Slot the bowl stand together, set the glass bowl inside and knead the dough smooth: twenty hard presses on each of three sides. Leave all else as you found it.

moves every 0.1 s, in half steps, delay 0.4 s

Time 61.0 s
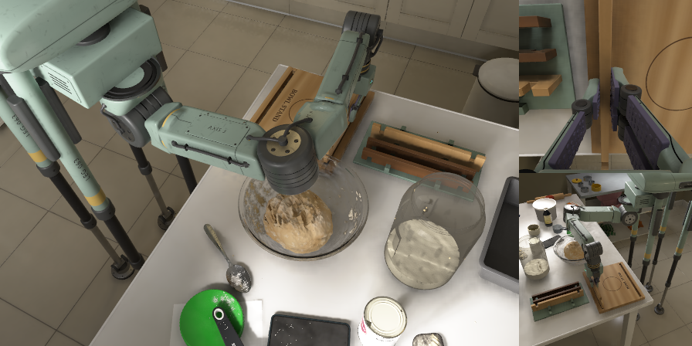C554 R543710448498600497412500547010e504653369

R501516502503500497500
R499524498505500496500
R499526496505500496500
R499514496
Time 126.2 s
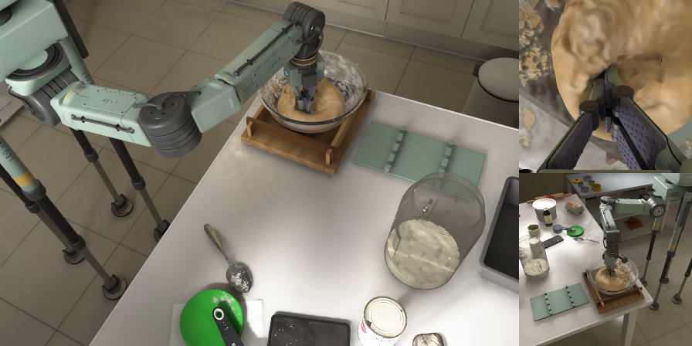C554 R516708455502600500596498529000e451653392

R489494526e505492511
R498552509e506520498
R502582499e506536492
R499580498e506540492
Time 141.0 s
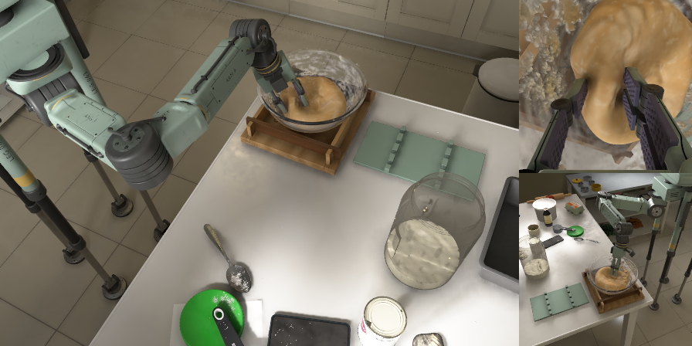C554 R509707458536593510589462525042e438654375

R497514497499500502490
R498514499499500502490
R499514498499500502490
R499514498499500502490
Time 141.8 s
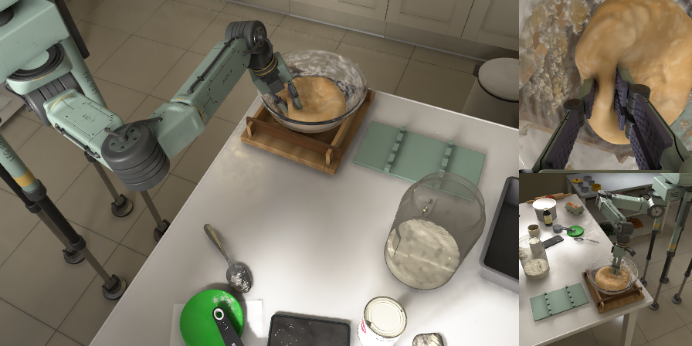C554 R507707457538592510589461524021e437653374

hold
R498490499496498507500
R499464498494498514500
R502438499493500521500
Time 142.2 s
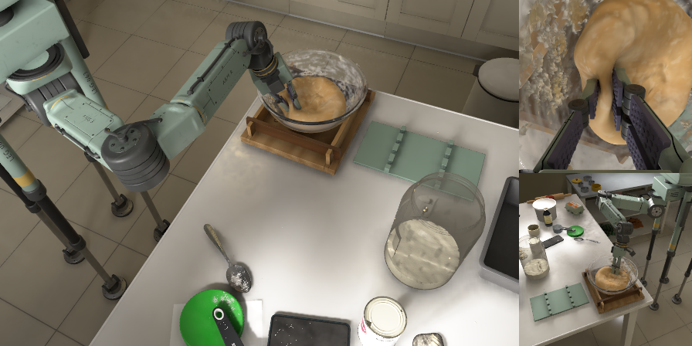C554 R507707457537592511589461524014e437653374

R504416501492500523500e523452545
R505392503491500527500e527442559
R507388504492500531490e532448570
R507398504492500529500e528452571
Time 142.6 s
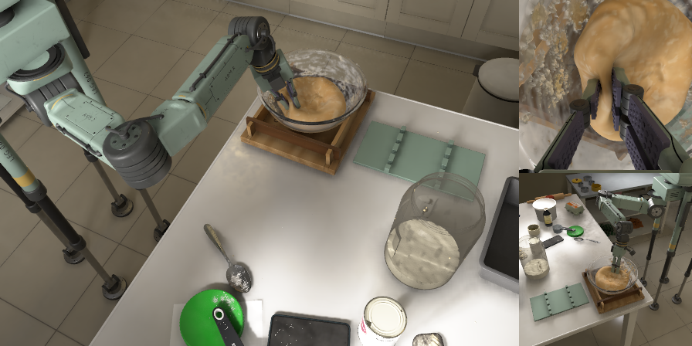C554 R507705457533594509591466525013e438651376

R505416503492500523500e522460564
R502444501495500512497e511476538
Re501490512
hold
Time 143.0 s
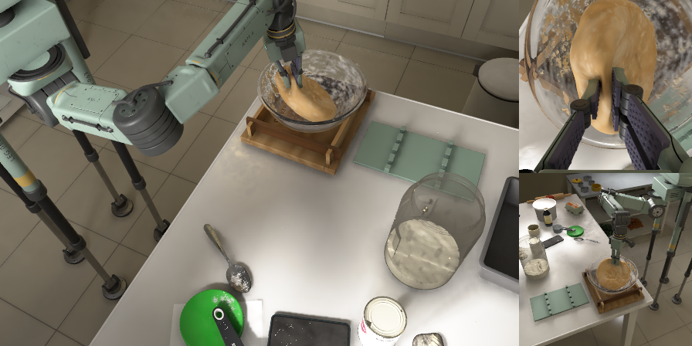C554 R509685457511599504596488526012e444641387

hold
R498492501499500498497
hold
hold
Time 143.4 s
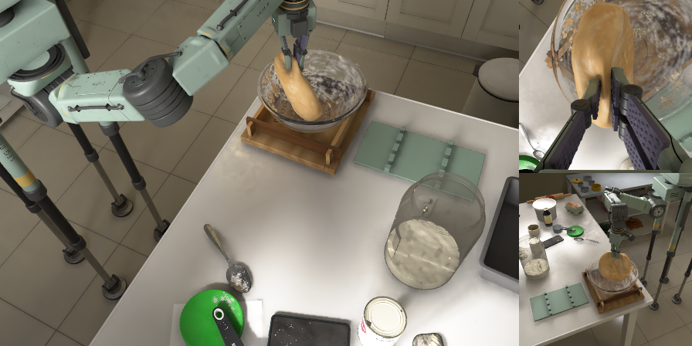C554 R510674458499600500596501527011e447636397

hold
R500522500
R500552500e502524485
R509568502e507532490
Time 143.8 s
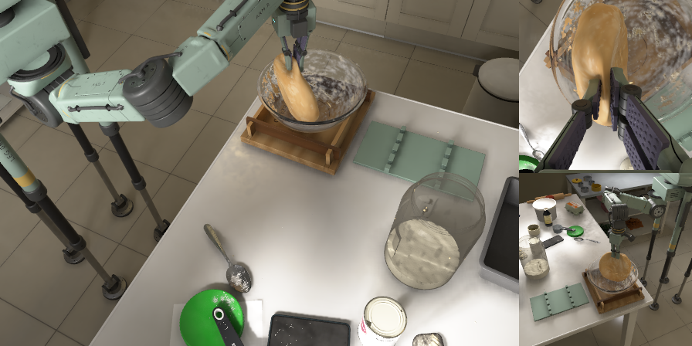C554 R510674458500600500596500527010e447636396

R524564506e516532504
R547558514e526532526
R569548518e531528545
R578542519e535528557
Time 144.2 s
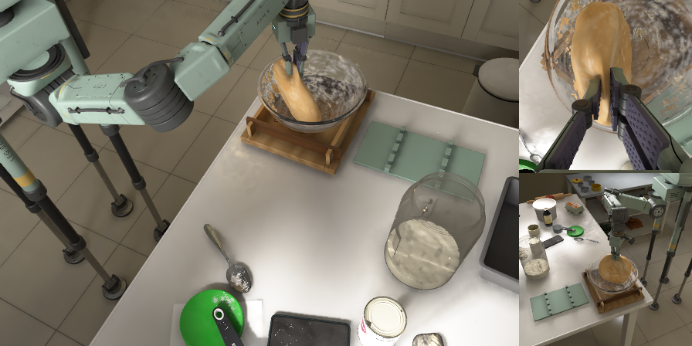C554 R510680458500600500596500527009e448639395

R578544519e534530561
R553562512e522534533
R528578503e511536503
R510562497e499526484
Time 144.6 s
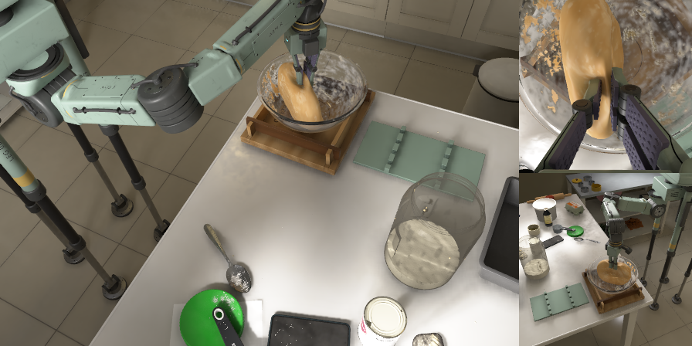C554 R518689460499600500596501527009e453644401

R503540495e497516482
Re498510484
hold
R499528496
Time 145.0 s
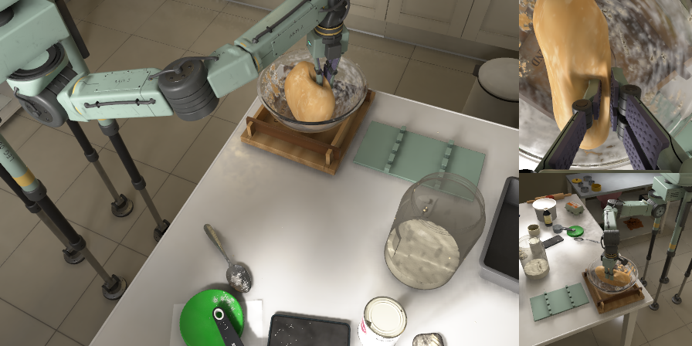C554 R529696464499600500596501527009e458650411

R496542495
R493552491e494520473
R493548491e495518476
R495536495500500500500e498516484
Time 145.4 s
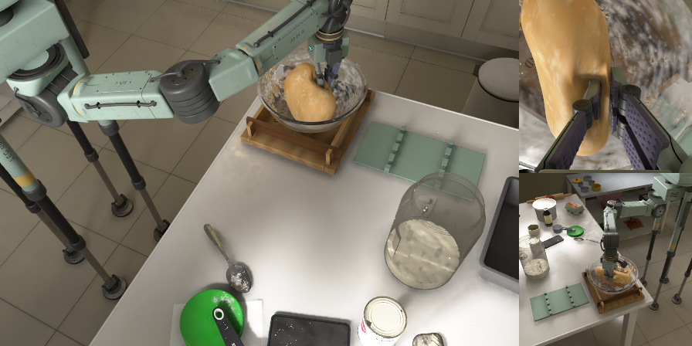C554 R529699464499600500596501527009e458651410

Re496508487
hold
hold
R496506495499500498524
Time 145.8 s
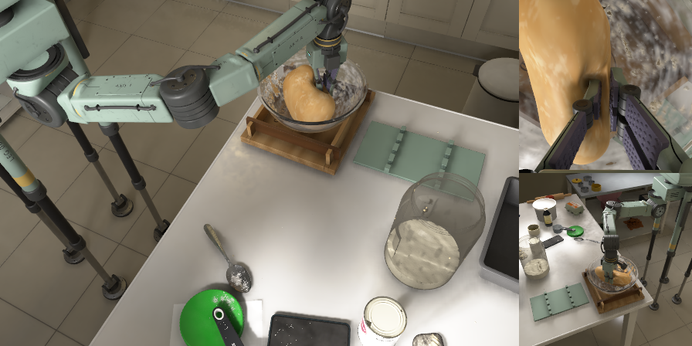C554 R529703463500600500596500527008e458652409

R496478495
R495450495
R489424497499500498493e490462503
R476416511500500500490e487456504
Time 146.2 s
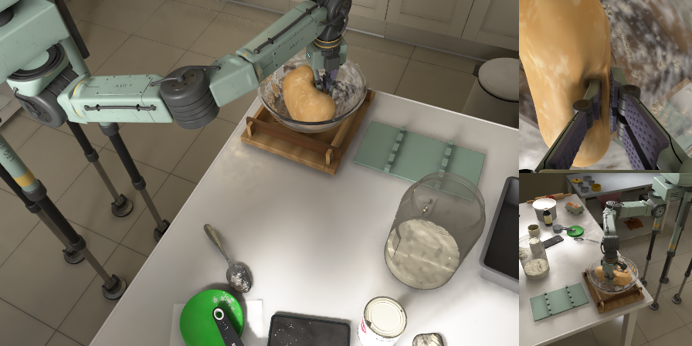C554 R529703464499600500596501526008e458652409

R463430529500500500473e490458507
R456458542e491468505
R460478541
R474488526
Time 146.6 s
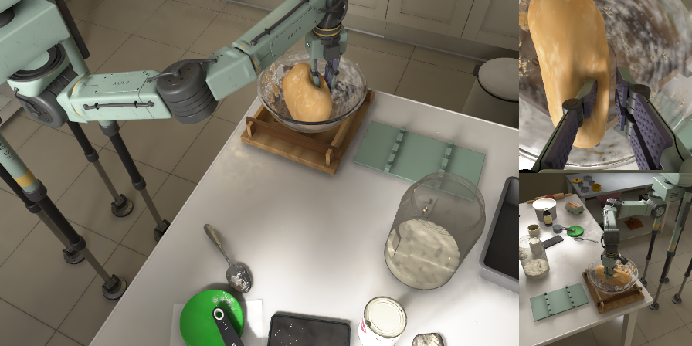C554 R528693463500600500596500526027e457647409

hold
hold
hold
hold
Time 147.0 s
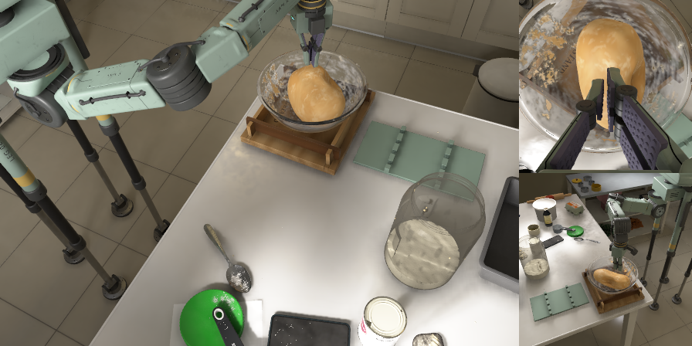C554 R519681471500600500596500526000e455640410

R522508467
R545514431
R553518414
R549524422e500514485
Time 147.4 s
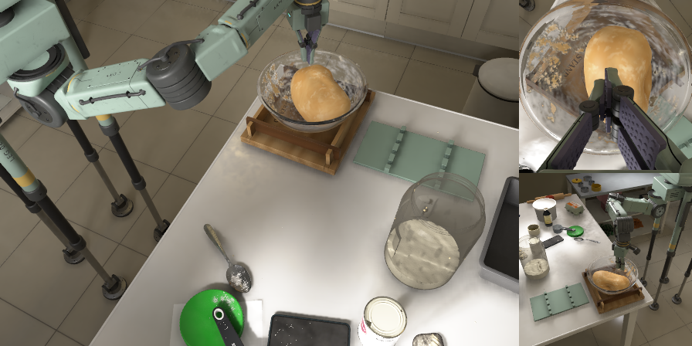C554 R518681472500600500597500526000e455640410

R530554452e501524481
R512588482e504538478
R501604498e506546477
R501598502e505546482
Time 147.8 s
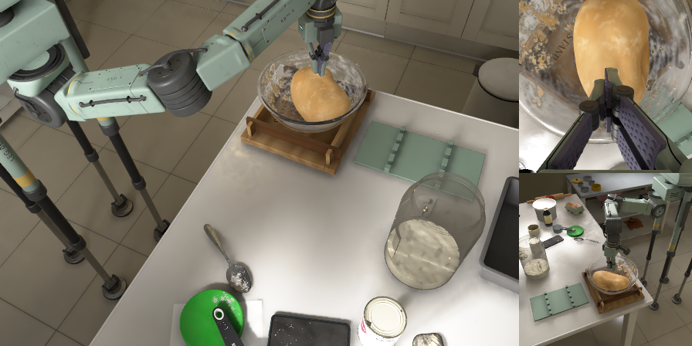C554 R526683460500600501596500526000e455643407

R498568501
R501540498
R501490496
R498444501
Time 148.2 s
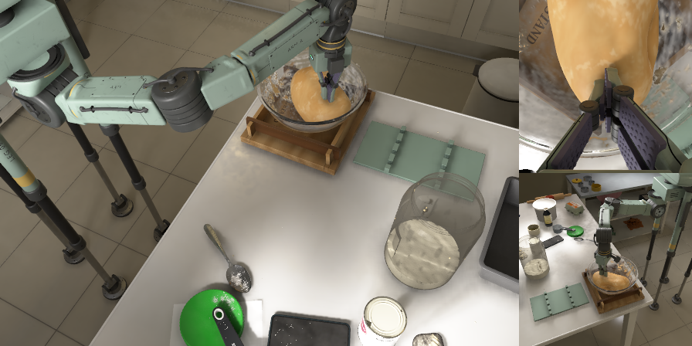C554 R530698454500600500596500526000e455650403

R492424523e499460527
R486424546e502456537
R489488536
R497562513
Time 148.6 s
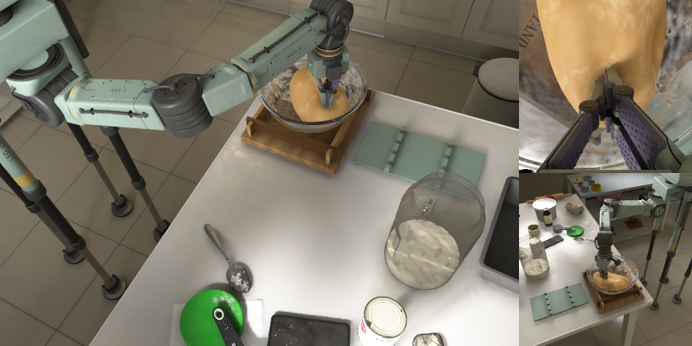C554 R529700454501600501596499526000e455651403

R502604499
R500596500e503542482
R498562499
R499544496
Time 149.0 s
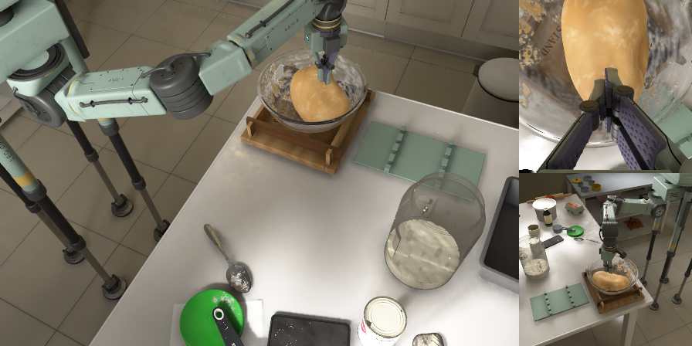C554 R527689460500600500596500526000e456645408

hold
hold
R501484498
R501438502
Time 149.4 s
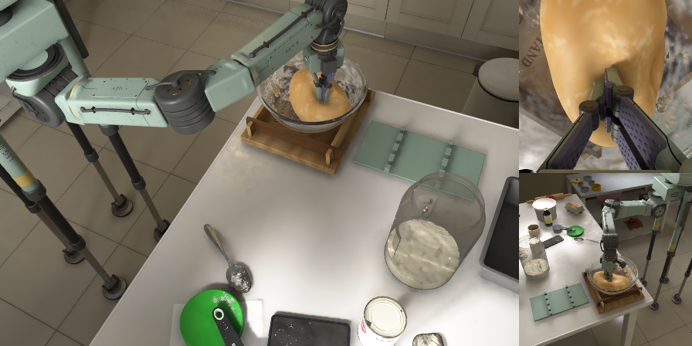C554 R527703461501600501596499526000e456652405

R494416523e500458531
R485422544e500456537
R487490535e502490516
R497568511e506530490
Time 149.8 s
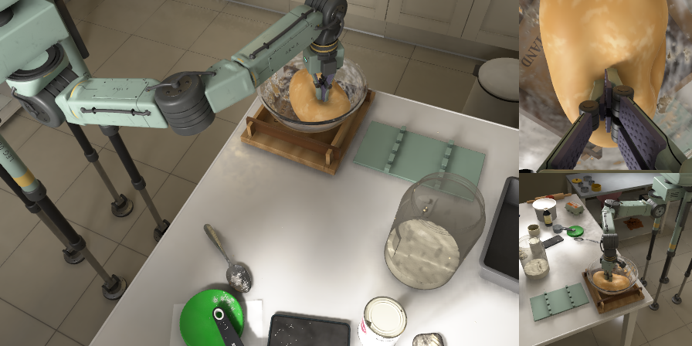C554 R527702461501600501596499526000e456651405

R501606498e509548481
R500602500e505544482
R500564500e504528491
R499538498
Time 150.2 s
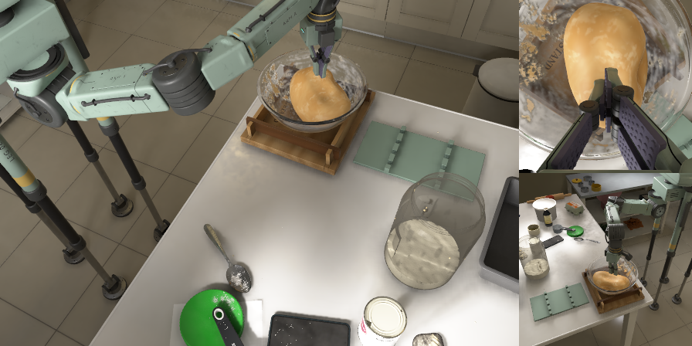C554 R525690467500600500596500526000e457645410

R501488498
R499442502
R493418525
R485422544e501458539
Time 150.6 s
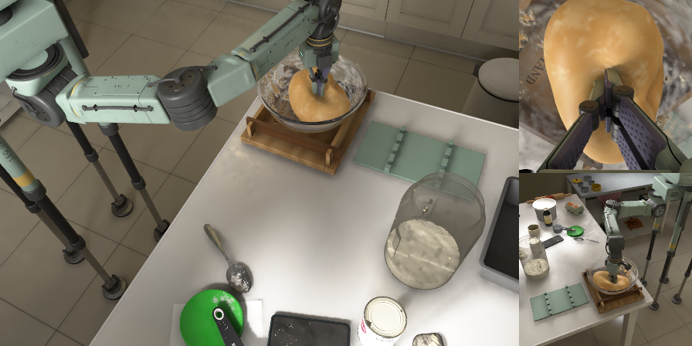C554 R525705467501600501596498526000e457652407

R488488532e504486520
R497562511e507524494
R502604499e507546481
R500598500
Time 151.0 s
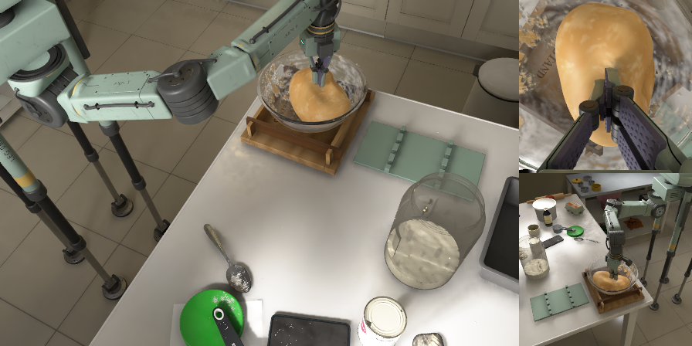C554 R525694469500600501597500526000e457648410

R498564501
R500538500
R500492500
R502444499
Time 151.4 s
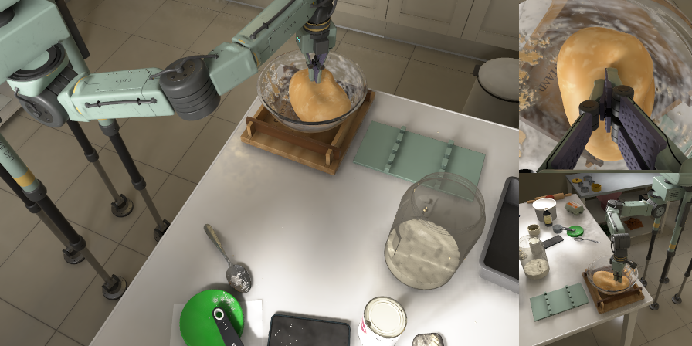C554 R524701473500600500596500526000e458650411

R509424504e500464531
R516426506e500460537
R512488505
R506562500
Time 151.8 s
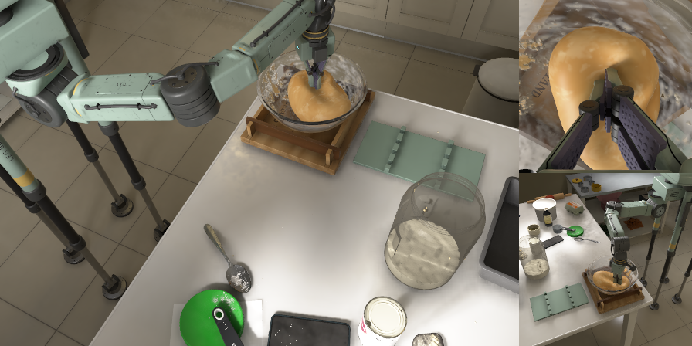C554 R523702473501600501597499526000e458651410

R502600499
R500592500e506540486
R498564501
R500538500
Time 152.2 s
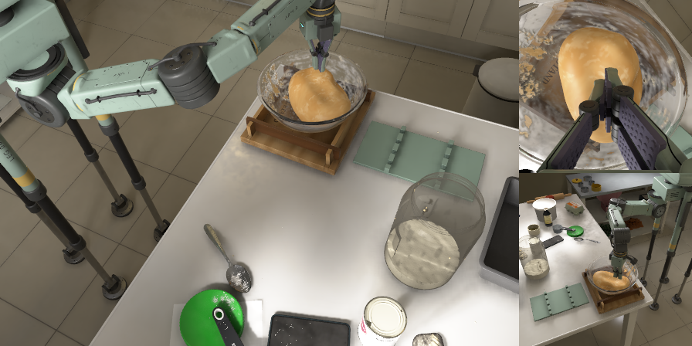C554 R525691474500600500596500526000e458646415

R501492502
R501446498
R515424481e495462518
R528428465
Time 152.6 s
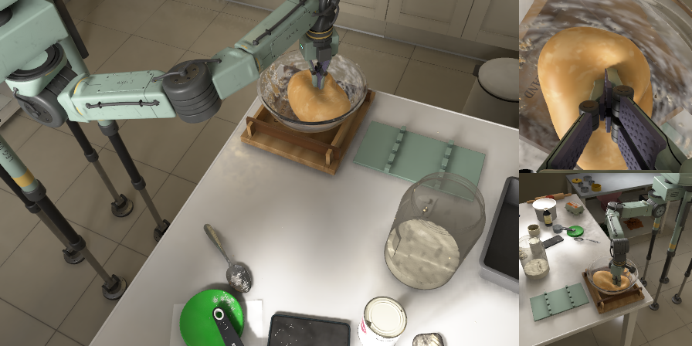C554 R526705474501600501597498526000e459652412

R522490473
R509562489
R501600498
R498594501e505540482
